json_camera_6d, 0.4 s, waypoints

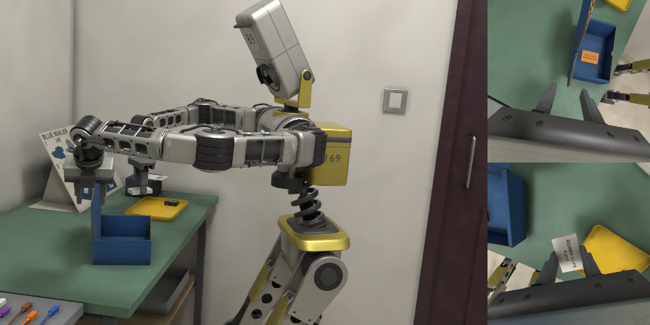R -339 84 1824, -7 98 19, -56 -20 81, 40. L -378 89 1379, -14 75 65, 99 4 17, 44. Base. Camera 1376, 7 -98 -19
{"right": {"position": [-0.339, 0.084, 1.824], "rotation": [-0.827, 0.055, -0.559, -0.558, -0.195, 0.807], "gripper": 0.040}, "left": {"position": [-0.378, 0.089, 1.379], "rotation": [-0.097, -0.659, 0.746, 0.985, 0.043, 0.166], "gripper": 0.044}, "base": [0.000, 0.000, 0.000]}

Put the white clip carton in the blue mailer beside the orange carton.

{"right": {"position": [-0.343, 0.115, 1.676], "rotation": [-0.977, -0.030, -0.210, -0.200, -0.201, 0.959], "gripper": 0.030}, "left": {"position": [-0.378, 0.089, 1.379], "rotation": [-0.097, -0.659, 0.746, 0.985, 0.044, 0.166], "gripper": 0.044}, "base": [0.000, 0.000, 0.000]}
